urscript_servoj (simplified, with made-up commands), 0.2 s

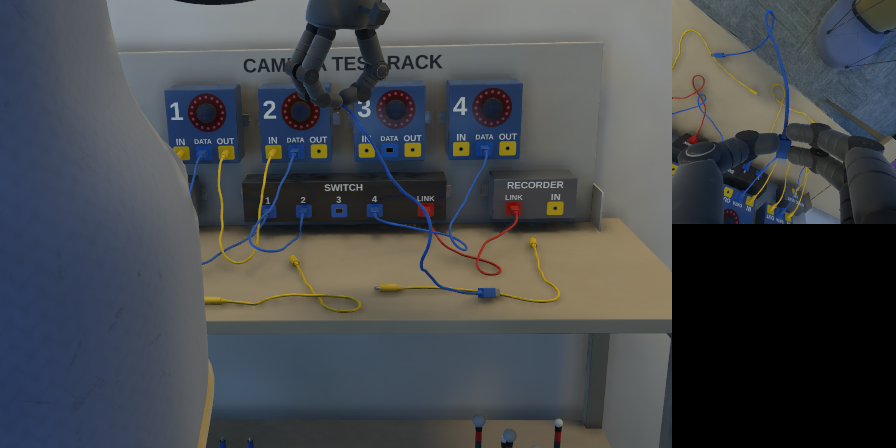R joints 114 65 -103 126 -82 11 33, 621 -351 1117, 10 12 -99, -48 87 6, 7, tips 0 -16 158, 15 11 159, -15 15 160. Torso joints 751. Camera -500 -284 1294, 95 -5 -30, -6 -100 -3
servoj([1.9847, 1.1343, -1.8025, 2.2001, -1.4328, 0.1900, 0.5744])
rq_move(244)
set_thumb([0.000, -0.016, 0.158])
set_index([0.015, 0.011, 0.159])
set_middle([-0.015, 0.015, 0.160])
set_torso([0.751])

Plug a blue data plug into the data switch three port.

servoj([2.0510, 1.0430, -1.8320, 2.2302, -1.3942, 0.2274, 0.7851])
rq_move(255)
set_thumb([0.000, 0.001, 0.147])
set_index([0.015, -0.002, 0.151])
set_middle([-0.015, -0.002, 0.151])
set_torso([0.752])
